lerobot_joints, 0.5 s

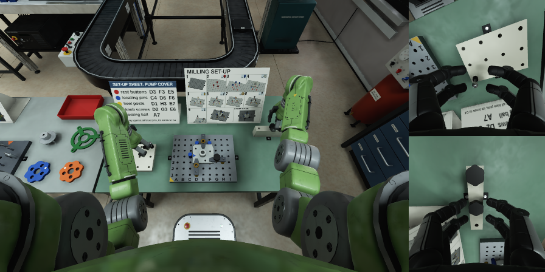R joints 18 18 43 35 140 119 -59, 577 -357 101, -1 1 -100, -100 -1 1, 35, tips 18 -25 147, 18 25 147, -18 25 147, -18 -25 147. L joints 17 -24 60 74 124 142 -2, 427 299 120, 0 0 -100, 34 94 0, 34, tips 19 25 131, 18 -25 130, -18 -26 131, -18 25 131. Torso joints 833. Base. Head 0 60. Camera 102 -2 812, 50 0 -87, 0 -100 0
{"right_j1.pos": 17.9, "right_j2.pos": 17.6, "right_j3.pos": 43.2, "right_j4.pos": 35.2, "right_j5.pos": 139.7, "right_j6.pos": 119.5, "right_j7.pos": -59.0, "right_grip.pos": 28, "right_thumb_x.pos": 18.5, "right_thumb_y.pos": -25.5, "right_thumb_z.pos": 146.7, "right_index_x.pos": 18.4, "right_index_y.pos": 25.4, "right_index_z.pos": 146.8, "right_middle_x.pos": -18.4, "right_middle_y.pos": 25.1, "right_middle_z.pos": 146.8, "right_ring_x.pos": -18.4, "right_ring_y.pos": -25.4, "right_ring_z.pos": 146.7, "left_j1.pos": 16.7, "left_j2.pos": -23.8, "left_j3.pos": 59.7, "left_j4.pos": 74.4, "left_j5.pos": 124.4, "left_j6.pos": 142.4, "left_j7.pos": -2.2, "left_grip.pos": 27, "left_thumb_x.pos": 18.9, "left_thumb_y.pos": 24.8, "left_thumb_z.pos": 130.9, "left_index_x.pos": 18.4, "left_index_y.pos": -24.9, "left_index_z.pos": 130.3, "left_middle_x.pos": -18.4, "left_middle_y.pos": -25.5, "left_middle_z.pos": 130.7, "left_ring_x.pos": -18.4, "left_ring_y.pos": 24.9, "left_ring_z.pos": 130.7, "t1.pos": 832.6, "forward.pos": 0.0, "left.pos": 0.0, "turn_left.pos": 0.0, "pan.pos": -0.1, "tilt.pos": 59.9}

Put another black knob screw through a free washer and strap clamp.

{"right_j1.pos": 17.8, "right_j2.pos": 17.8, "right_j3.pos": 40.2, "right_j4.pos": 36.2, "right_j5.pos": 141.8, "right_j6.pos": 115.4, "right_j7.pos": -56.7, "right_grip.pos": 28, "right_thumb_x.pos": 18.3, "right_thumb_y.pos": -26.1, "right_thumb_z.pos": 147.0, "right_index_x.pos": 18.4, "right_index_y.pos": 25.6, "right_index_z.pos": 146.4, "right_middle_x.pos": -18.4, "right_middle_y.pos": 25.2, "right_middle_z.pos": 147.3, "right_ring_x.pos": -18.4, "right_ring_y.pos": -25.1, "right_ring_z.pos": 146.6, "left_j1.pos": 16.6, "left_j2.pos": -23.8, "left_j3.pos": 59.7, "left_j4.pos": 74.4, "left_j5.pos": 124.3, "left_j6.pos": 142.5, "left_j7.pos": -2.2, "left_grip.pos": 27, "left_thumb_x.pos": 18.4, "left_thumb_y.pos": 25.2, "left_thumb_z.pos": 131.0, "left_index_x.pos": 18.4, "left_index_y.pos": -25.0, "left_index_z.pos": 130.7, "left_middle_x.pos": -18.4, "left_middle_y.pos": -25.7, "left_middle_z.pos": 130.6, "left_ring_x.pos": -18.4, "left_ring_y.pos": 25.4, "left_ring_z.pos": 130.6, "t1.pos": 832.6, "forward.pos": 0.1, "left.pos": 0.0, "turn_left.pos": 0.0, "pan.pos": 0.0, "tilt.pos": 59.9}
